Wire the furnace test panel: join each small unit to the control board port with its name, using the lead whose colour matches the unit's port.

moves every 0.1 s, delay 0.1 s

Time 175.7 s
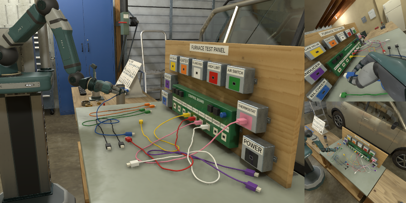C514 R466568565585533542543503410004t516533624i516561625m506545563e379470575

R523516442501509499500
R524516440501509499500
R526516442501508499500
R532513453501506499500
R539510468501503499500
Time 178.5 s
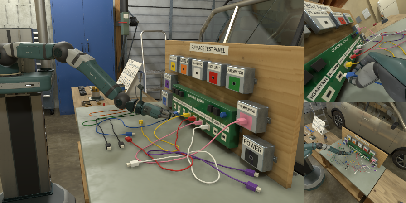C514 R523587535589529535535506407004t516533624i516561625m506545563e397521564

R509500503499499501500
R509500503499499501500
R507500502
R505499501
R503500501
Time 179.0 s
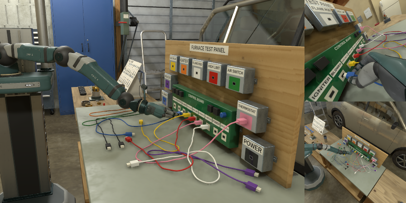C514 R527587536588531536537505407004t516533624i516561625m506545563e397525565

R503500501
R504499501
R503499501499500500500
R502500501
R501500501500500500500
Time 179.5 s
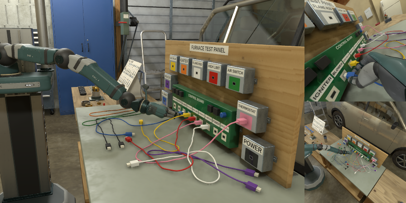C514 R528587537588531537537505407004t516533624i516561625m506545563e397529565

hold
hold
hold
hold
hold
